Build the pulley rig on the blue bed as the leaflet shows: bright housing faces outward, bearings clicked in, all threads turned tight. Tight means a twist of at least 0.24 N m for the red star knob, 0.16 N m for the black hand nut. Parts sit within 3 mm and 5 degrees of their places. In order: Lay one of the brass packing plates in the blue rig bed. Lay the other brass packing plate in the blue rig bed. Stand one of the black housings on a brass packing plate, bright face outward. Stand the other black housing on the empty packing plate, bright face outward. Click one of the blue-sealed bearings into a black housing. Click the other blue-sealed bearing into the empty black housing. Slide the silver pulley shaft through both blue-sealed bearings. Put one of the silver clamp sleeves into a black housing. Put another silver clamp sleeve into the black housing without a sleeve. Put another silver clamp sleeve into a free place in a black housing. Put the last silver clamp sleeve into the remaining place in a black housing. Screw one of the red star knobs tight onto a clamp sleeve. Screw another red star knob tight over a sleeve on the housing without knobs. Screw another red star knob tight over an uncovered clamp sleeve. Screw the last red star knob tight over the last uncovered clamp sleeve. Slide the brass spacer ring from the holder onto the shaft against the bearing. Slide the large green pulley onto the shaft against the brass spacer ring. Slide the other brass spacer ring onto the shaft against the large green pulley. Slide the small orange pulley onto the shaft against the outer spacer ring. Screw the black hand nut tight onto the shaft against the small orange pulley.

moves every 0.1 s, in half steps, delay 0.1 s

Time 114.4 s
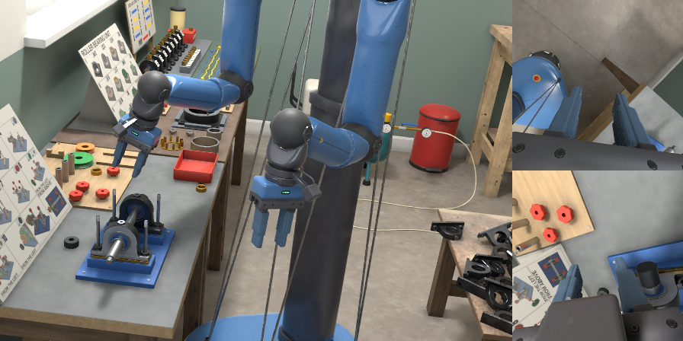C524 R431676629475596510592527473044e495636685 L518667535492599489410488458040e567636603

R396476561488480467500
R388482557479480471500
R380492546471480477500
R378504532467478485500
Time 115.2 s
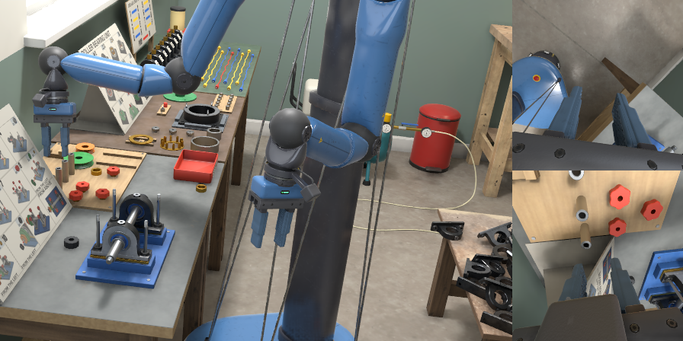C524 R386681644507595470600495508033e461630676 L518667535492599489410488458040e567636603

R497532492488484507500
R502510496
hold
hold
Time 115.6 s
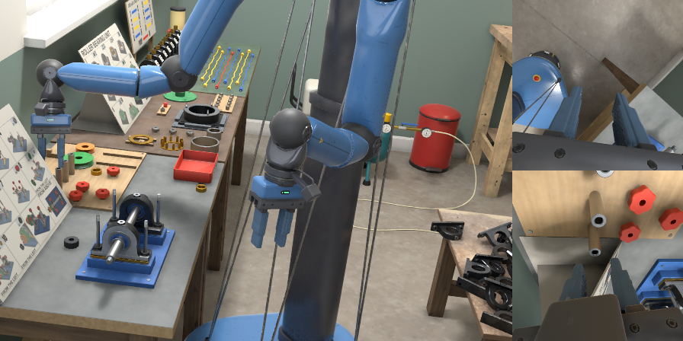C524 R385687643507593463598500518033e459629677 L518667535492599489410488458040e567636603

hold
hold
hold
R499500498
hold
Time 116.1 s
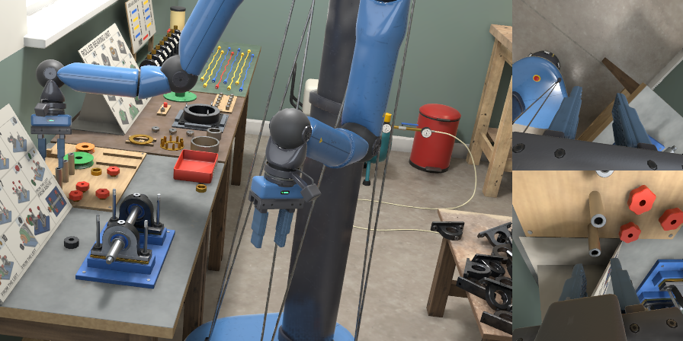C524 R384687642507593463598500518033e459629677 L518667535492599489410488458040e567636603

hold
hold
R500510500500516500500
R500522503500528500500
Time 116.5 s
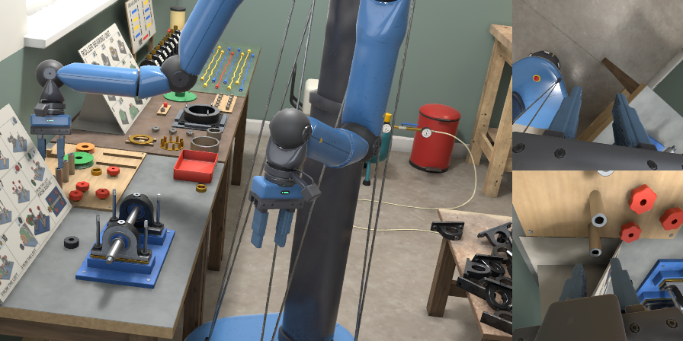C524 R384687642507593463599500517033e459629677 L518667535492599489410488458040e567636603

R500538503500520500500
R501546502
R500536500
R500520500
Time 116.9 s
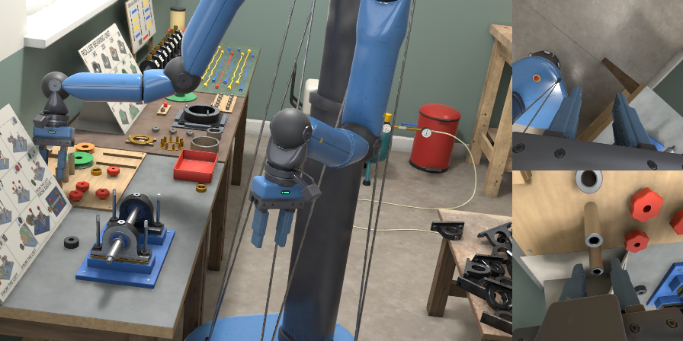C524 R384696643502593462600499505033e461629677 L518667535492599489410488458040e567636603

hold
hold
R500500500501500502467
R500500500
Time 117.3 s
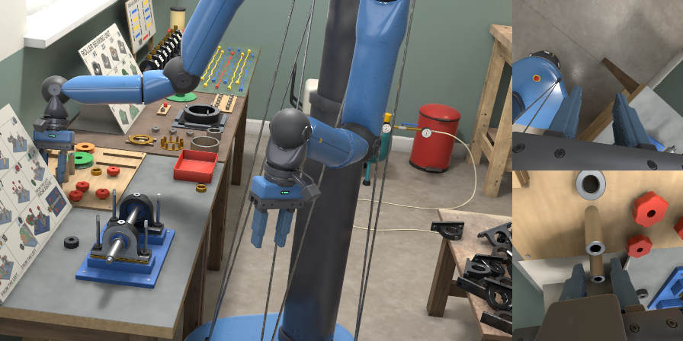C524 R384697643502593463600500505033e461629677 L518667535492599489410488458040e567636603

hold
hold
hold
hold
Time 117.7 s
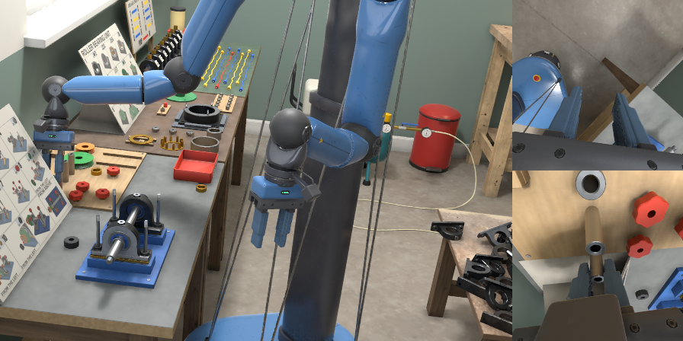C524 R384698643502593463600500505016e461629677 L518667535492599489410488458040e567636603

hold
hold
R500484500
R504464502
R519432509500492500500
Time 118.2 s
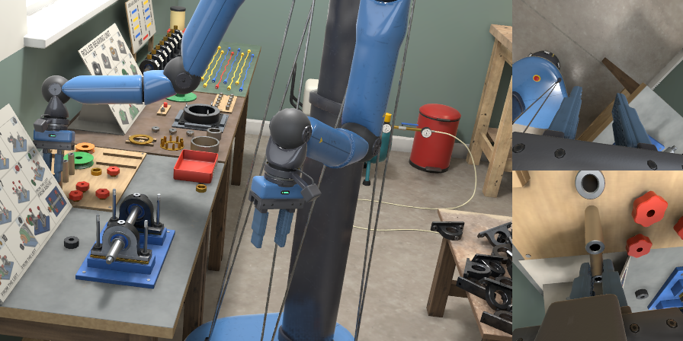C524 R384696643502593463600500505016e461630677 L518667535492599489410488458040e567636603

R539402513500482500500
R556386502500470500500
R560384484500460500500
R547392456499458506500
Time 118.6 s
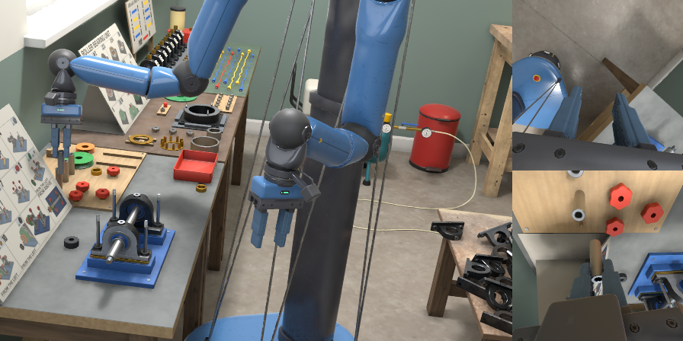C524 R392677644505593464598501517016e467632678 L518667535492599489410488458040e567636603

R528402430495458514500
R521414406491458519500
R520424391488460521500
R527438384489462518500
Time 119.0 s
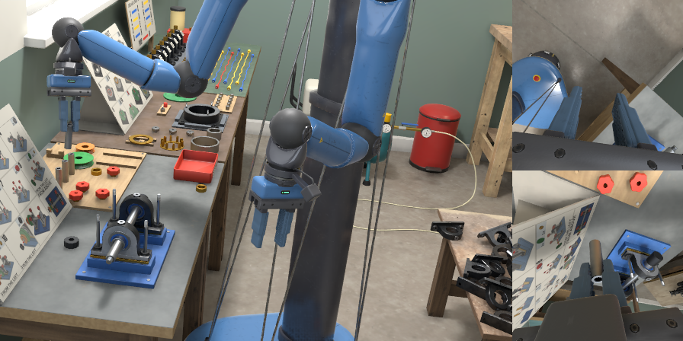C524 R399655630508593463588511547016e465631674 L518667535492599489410488458040e567636603

R537452381492460513500
R549468380496458508500
R554482381498454504500
R560500385501452502500
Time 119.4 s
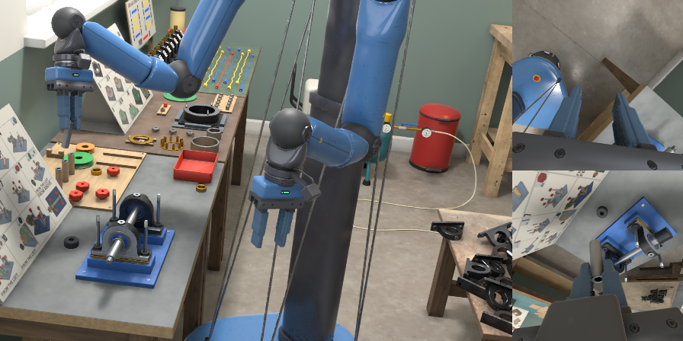C524 R407644603510592461567523570016e462628663 L518667535492599489410488458040e567636603

R564516391509450499500
R568538403515446494500
R564554418520444490500
R553564444522452486500
